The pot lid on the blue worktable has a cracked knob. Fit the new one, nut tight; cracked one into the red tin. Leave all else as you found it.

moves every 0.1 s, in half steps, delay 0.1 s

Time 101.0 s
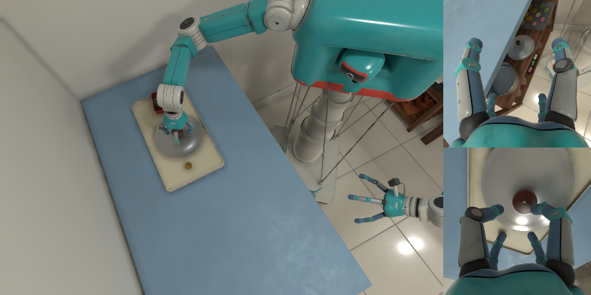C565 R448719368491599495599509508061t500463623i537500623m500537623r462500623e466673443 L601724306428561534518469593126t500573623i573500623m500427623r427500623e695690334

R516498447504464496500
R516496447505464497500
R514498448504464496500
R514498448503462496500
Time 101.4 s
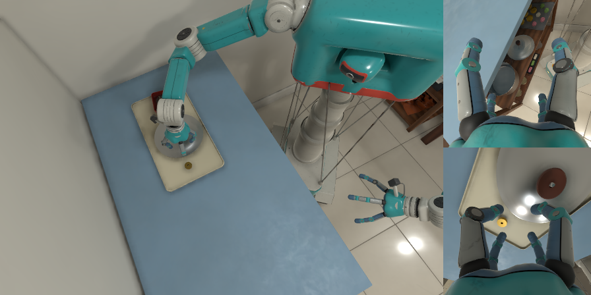C565 R451719356495600497593506535061t500463623i537500623m500537623r462500623e464673431 L601724306428561534518469593126t500573623i573500623m500427623r427500623e695690334

R515502450503462496500
R516510452503464496500
R512524461503464496500
R507534474503466496500
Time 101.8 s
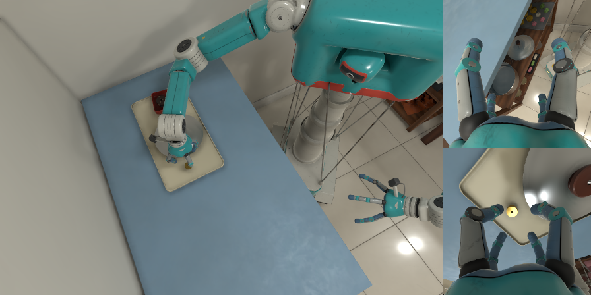C565 R455721345499600499580502560061t500463623i537500623m500537623r462500623e465673419 L601724306428561534518469593126t500573623i573500623m500427623r427500623e695690334

R504524489501478497500
R503506496
hold
hold
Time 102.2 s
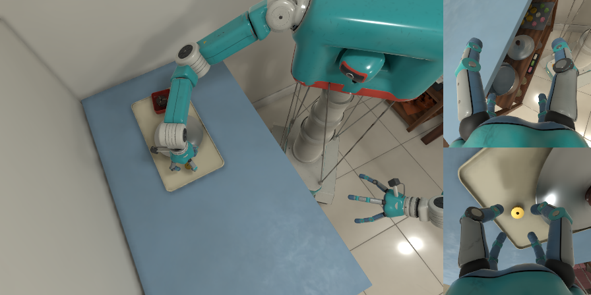C565 R456725343500600500571500570061t500463623i537500623m500537623r462500623e466675414 L601724306428561534518469593126t500573623i573500623m500427623r427500623e695690334

hold
hold
R500496504
hold
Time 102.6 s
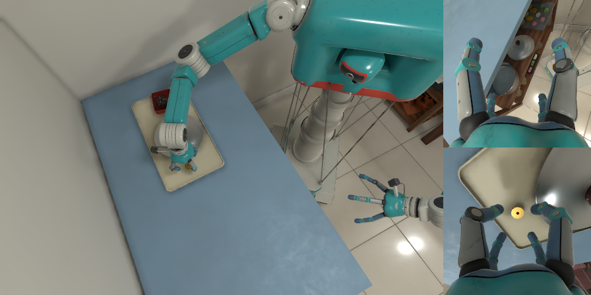C565 R456725343500600500571500570061t500463623i537500623m500537623r462500623e466675414 L601724306428561534518469593126t500573623i573500623m500427623r427500623e695690334

hold
hold
R501510502t500505500i496500500m500495500r505500500
R501520502
R503524501t500505500i495500500m500495500r505500500
